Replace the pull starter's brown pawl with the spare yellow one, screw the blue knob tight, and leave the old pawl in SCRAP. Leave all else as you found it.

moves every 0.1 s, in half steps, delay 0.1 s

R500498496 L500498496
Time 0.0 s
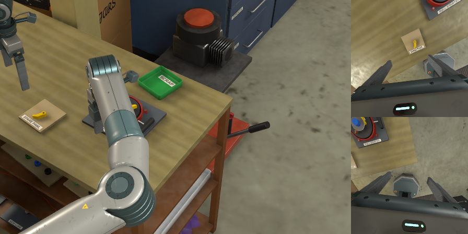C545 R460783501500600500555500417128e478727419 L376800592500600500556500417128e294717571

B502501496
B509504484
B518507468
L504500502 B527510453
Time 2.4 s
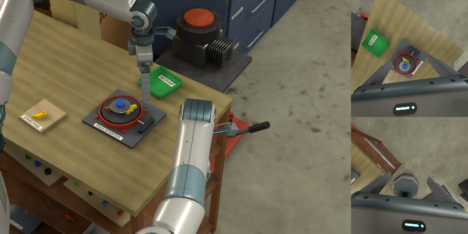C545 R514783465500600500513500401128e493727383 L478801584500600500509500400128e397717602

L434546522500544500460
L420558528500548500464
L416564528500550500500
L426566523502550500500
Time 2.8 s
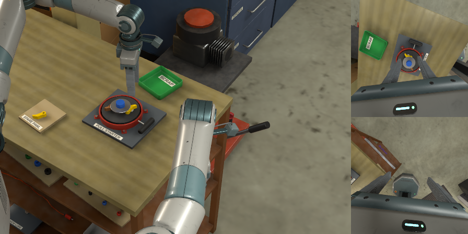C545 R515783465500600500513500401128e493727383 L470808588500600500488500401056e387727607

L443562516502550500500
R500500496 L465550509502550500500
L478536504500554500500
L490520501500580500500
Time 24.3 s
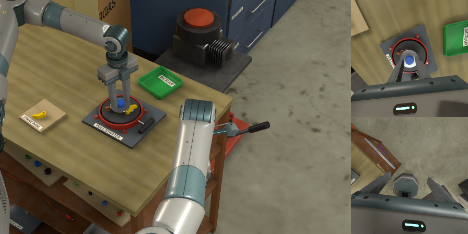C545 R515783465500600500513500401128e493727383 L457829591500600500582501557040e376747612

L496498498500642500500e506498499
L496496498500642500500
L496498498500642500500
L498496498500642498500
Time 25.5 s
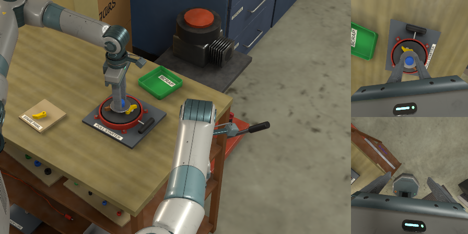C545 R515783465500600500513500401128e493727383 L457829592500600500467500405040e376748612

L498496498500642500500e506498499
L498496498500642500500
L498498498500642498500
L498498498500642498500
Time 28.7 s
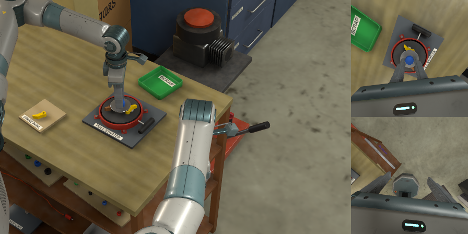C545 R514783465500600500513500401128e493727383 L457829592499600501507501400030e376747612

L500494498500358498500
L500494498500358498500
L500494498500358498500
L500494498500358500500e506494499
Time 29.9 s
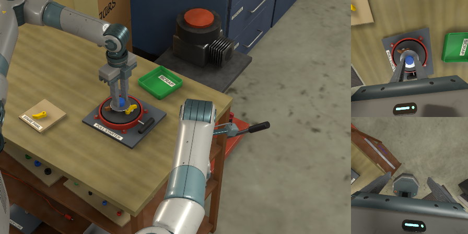C545 R515783465500600500513500401128e493727383 L457828592499600500558501581030e376747612

hold
hold
L494482501
L491470507
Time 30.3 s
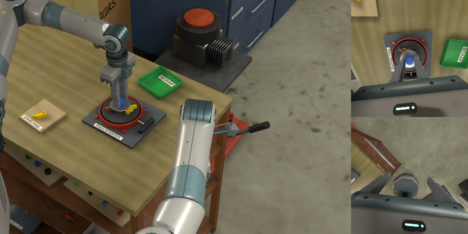C545 R515783465500600500513500401128e493727383 L457827592500600500552500585030e376747612

L473466529500504500500
L455474553500506500500
L433488577500510500500e439652494
L421500594500512500500e438654482
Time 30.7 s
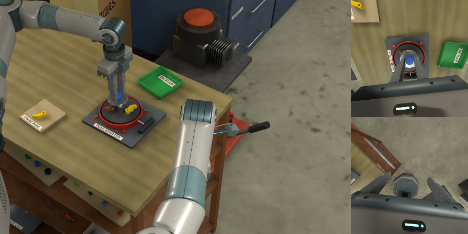C545 R515783465500600500513500401128e493727383 L455823594500600500553500585030e370757612

L410516603502512502500e435618476
L409528601502512502500e433572476
L420546590502512504500e436542480
L433562575502512502500e446528483
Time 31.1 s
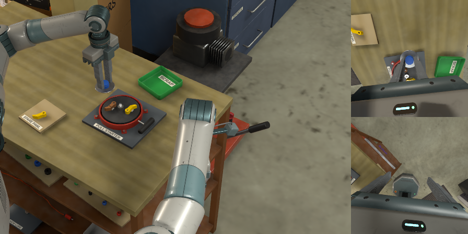C545 R515783465500600500513500401128e493727383 L441825612501600499559500581030e359781608

L455572553502512502500e462526486
L471572533502512502500
L485558515502510500500
L492542505502506500500
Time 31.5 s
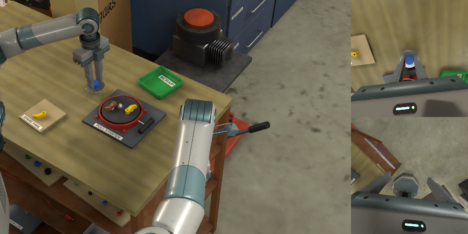C545 R514783465500600500513500401128e493727383 L432837623500600499564501577030e351786605

L496526498
L498512498
hold
L500500498
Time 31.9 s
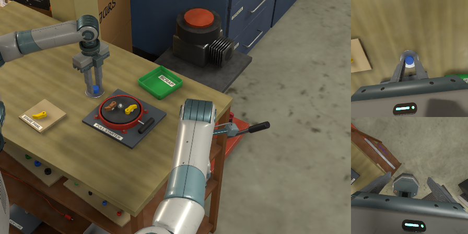C545 R515783465500600500513500401128e493727383 L431843624500600500566500575030e349788605

hold
hold
L498500498500502500516
hold
hold
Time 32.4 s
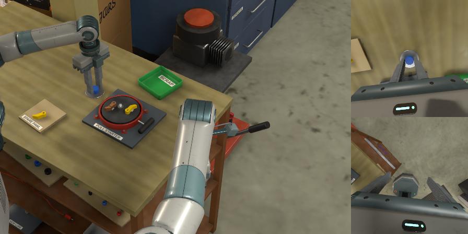C545 R514783465500600500513500401128e493727383 L431843624500600500567500575045e349788605

L498496498
L498494498
L498482498
L500468496
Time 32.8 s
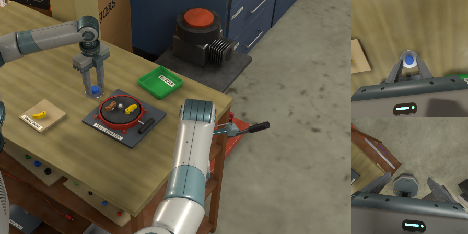C545 R515783465500600500513500401128e493727383 L431843624500600500567500574046e349788604

L501444492
L505428485500502500514e511464513
L515420468500506500500e522452518
L525424447500508500500e528448519
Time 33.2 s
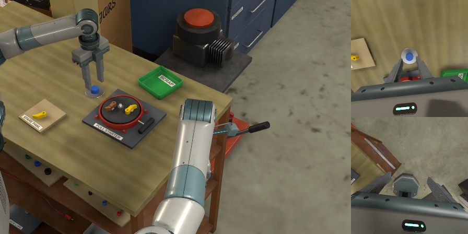C545 R515783465500600500513500401128e493727383 L432834623500600500567500574059e350786605

L541438424500508500500
L549454407500508500500
L552472398500508500500
L549484401498508500500
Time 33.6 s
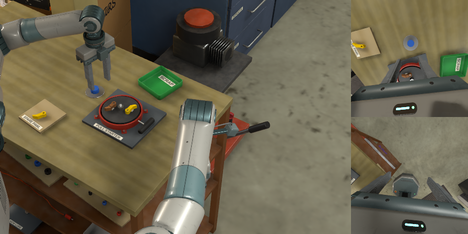C545 R515783465500600500513500401128e493727383 L439824610500600501571500571060e355778608

L542494414498508500500
L535500428498508500500
L525506449498508498500
L517510466498508498500
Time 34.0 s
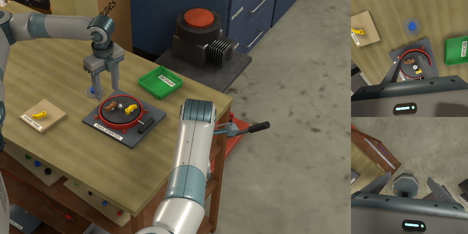C545 R515783465500600500513500401128e493727383 L447824596499600501574500567060e363767611

L506510481498510498500
L501510490500512498500
L500506496500510498500
hold
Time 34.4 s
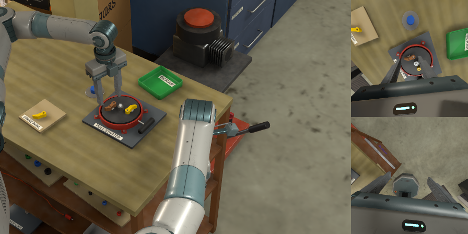C545 R515783465500600500513500401128e493727383 L448826593500600500578500562060e365764612

hold
hold
L498510498
L498524496500502500500
L498534496
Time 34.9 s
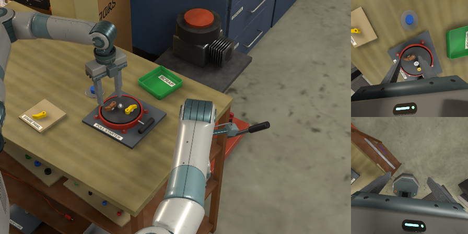C545 R515783465500600500513500401128e493727383 L448826593500600500579500561060e365765612

L498536498
L498528498
L498522498
hold
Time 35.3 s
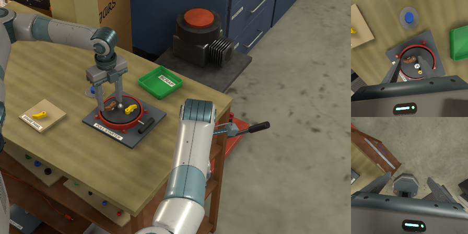C545 R515783465500600500513500401128e493727383 L448833593500600500580500560060e365765612

L498504498
hold
L498498498500500500460
L498498498500500500460
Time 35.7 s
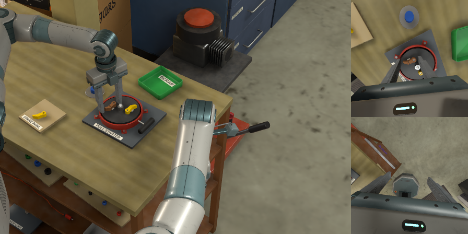C545 R515783465500600500513500401128e493727383 L448834593500600500580500561060e365765611

L498496498500500500460
L500496496500500500490
L500496496500500500490
L500496496500500500490
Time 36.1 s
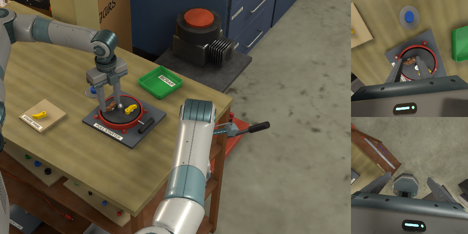C545 R515783465500600500513500401128e493727383 L448834593500600500580500560046e365765612

hold
hold
hold
hold
L498482496
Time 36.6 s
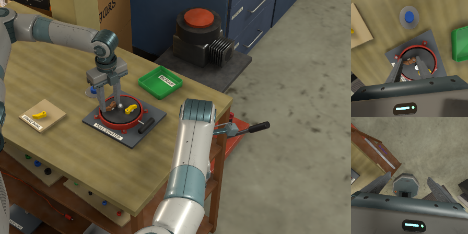C545 R515783465500600500513500401128e493727383 L448834593499600500580501560046e365765612

L500466498
L504450502500502498500
L515444513500506500500
L538454537500508500500
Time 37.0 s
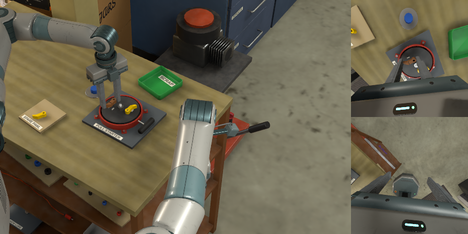C545 R515783465500600500513500401128e493727383 L449829594500600500580500560046e365765612

L564466560502510500500
L584482578502510500500e582398500
L595494587502510500500e598396493
L599502591502510498500e607408486
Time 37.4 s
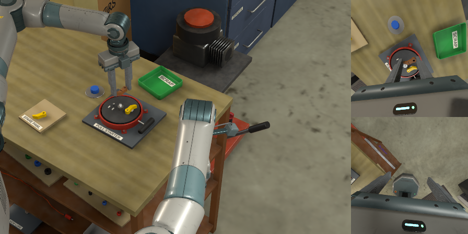C545 R515783465500600500513500401128e493727383 L460824604499600500583501555046e373753612

L599510591502510498500e619430480
L599516591502512498500
L597526587502512498500e633460467
L588542582502512498500e633476461
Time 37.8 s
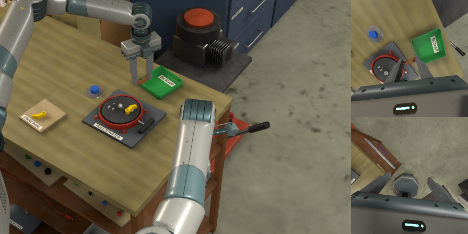C545 R515783465500600500513500401128e493727383 L475826618499600499586502551046e392739609

L577552571502510498500e628492457
L553562551502510498500e609508463
L533564531502510498500e579516470
L513554515502508498500
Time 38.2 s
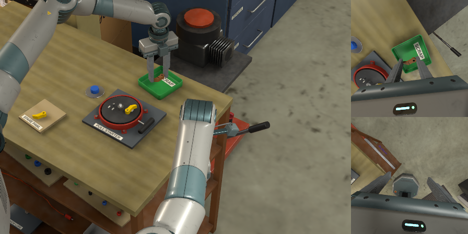C545 R515783465500600500513500401128e493727383 L489836631499600499590501544046e414737603

L502540504502506498500
L498524500
L496514496e514506495
hold
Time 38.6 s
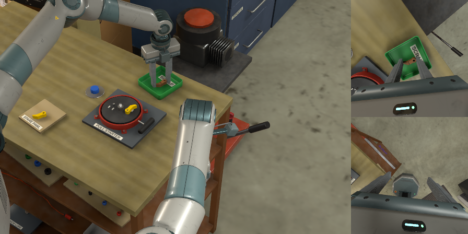C545 R514783465500600500513500401128e493727383 L491843633500600500591500541046e419739601

hold
L498498498
hold
hold
L498498498500500500514
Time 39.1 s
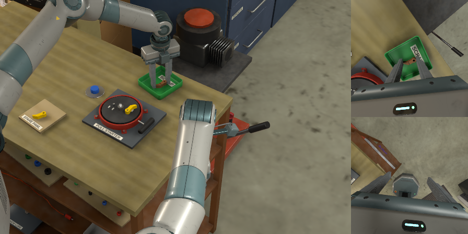C545 R515783465500600500513500401128e493727383 L491843633500600500591500541046e420739601

hold
hold
hold
L498492496
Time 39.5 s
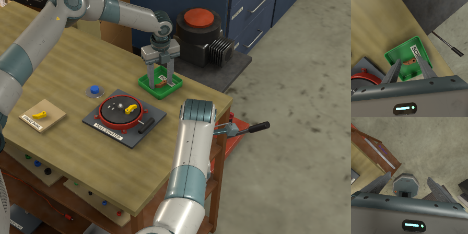C545 R515783465500600500513500401128e493727383 L491844633500600500591500541060e420739601

L498480496
L496464496
L489444493
L475430488500502500500
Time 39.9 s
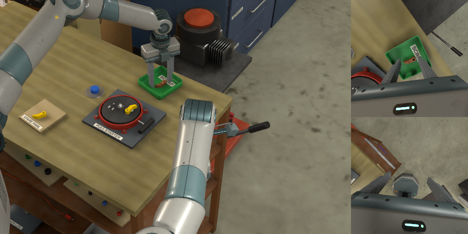C545 R515783465500600500513500401128e493727383 L491840632500600500591500541060e419738601

L448426479500504500500
L417430468500506500500
L393444454500506500500e369490537
L378458448500506502500e345536543
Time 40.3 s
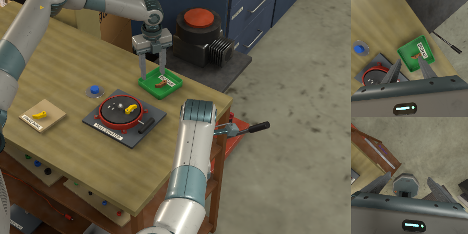C545 R515783465500600500513500401128e493727383 L482829629500600500592500539060e408731604

L376472446e339592544
L378480448500504502500e351642537
L383486449500504502500
L383490449500506502500e388680503
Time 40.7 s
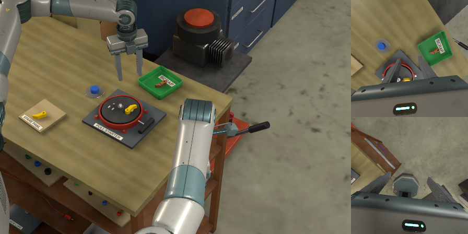C545 R514783465500600500513500401128e493727383 L461824620501600500593499537060e379743611

L378492448e404674485
L372496446498504502500e407650473
L366498447498504502500e404608467
L364500447498506504500e398566466
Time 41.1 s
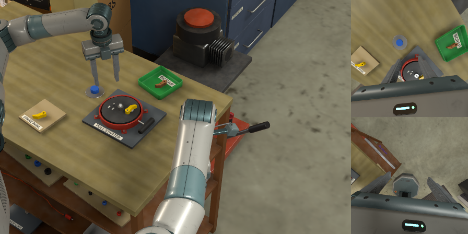C545 R515783465500600500513500401128e493727383 L442823611502600500594498534060e361775610

L364502447500506504500e388538463
L364502445500506504500e391528458
L366506445e385526451
L366508445498504504500e388526445
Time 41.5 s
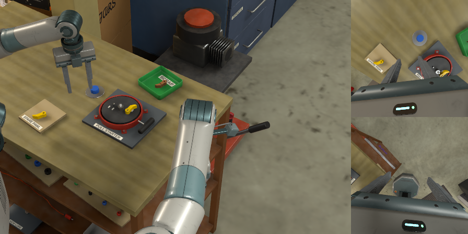C545 R514783465500600500513500401128e493727383 L420824603501600501595499531060e342786603

L370514446498506502500e391530434
L375520450
L391526454498506502500
L410532463
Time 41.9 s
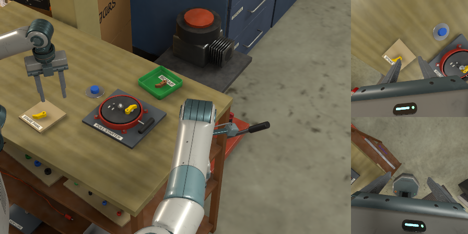C545 R514783465500600500513500401128e493727383 L401826595501600501596499528060e323793592

L437534472498504502500
L460534482500504502500
L479524490
hold
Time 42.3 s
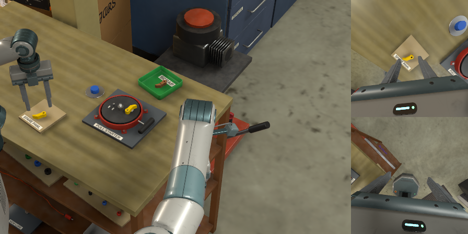C545 R515783465500600500513500401128e493727383 L388833589500600500597500525060e311799581

hold
hold
L498500498
L496512496
L491524495
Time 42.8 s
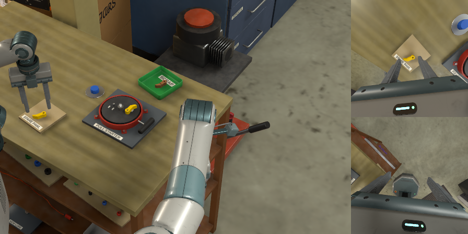C545 R515783465500600500513500401128e493727383 L388834589500600500597500525060e310799579

L491532495
L494534497
L496528496
L498522498
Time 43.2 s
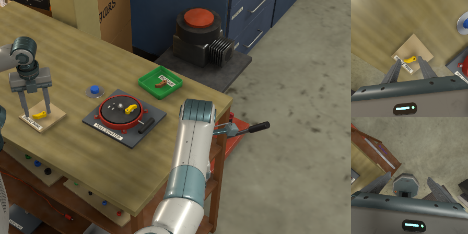C545 R514783465500600500513500401128e493727383 L387839589500600500597500525060e308801577

hold
L500504498
hold
L498498498500500500460
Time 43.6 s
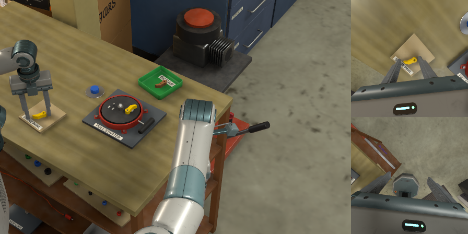C545 R515783465500600500513500401128e493727383 L387842589500600500597500525060e308802575

L498498498500500500460
L498498498500500500460
L498498498500500500490
L498498498500500500490
L498498498500500500490
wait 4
L500482498500496500500
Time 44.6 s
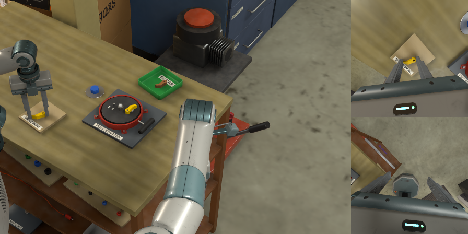C545 R515783465500600500513500401128e493727383 L387842589500600500597500525046e308802575

L504464498500494500500
L522442500500490500500
L544430502500488500500
L579428504500486500500
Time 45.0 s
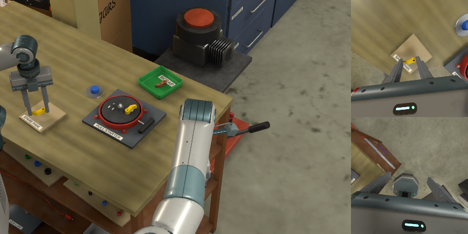C545 R514783465500600500513500401128e493727383 L388837589500600500596500528046e310801578

L607438506500486500500
L627452508500486500500e621426603
L637466507500486500500
L639476509500486498500
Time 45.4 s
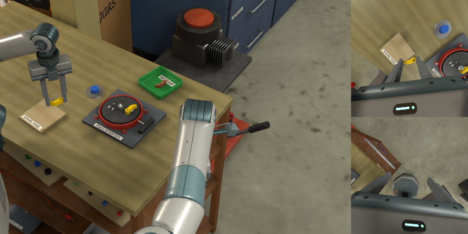C545 R515783465500600500513500401128e493727383 L407826591499600500593501537046e326792594

L641484506500486498500
L637488509500486498500
L631492507502484498500
L615498507502484496500
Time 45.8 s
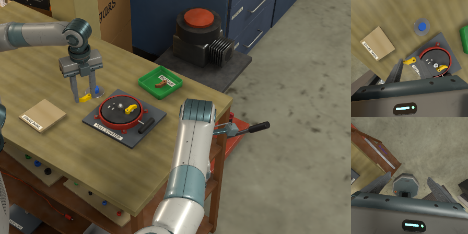C545 R515783465500600500513500401128e493727383 L428824592498600500590502543046e348777607

L595504505502486496500
L567510504500486496500
L542512502500486498500
L520512500500484498500
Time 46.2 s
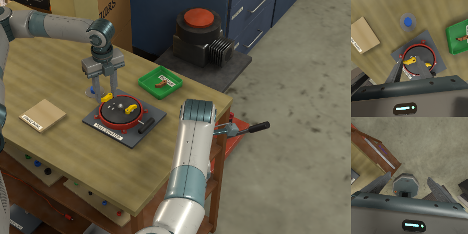C545 R515783465500600500513500401128e493727383 L446824593499600500586501551046e363764611

L506510499500484498500
hold
L498502498
hold
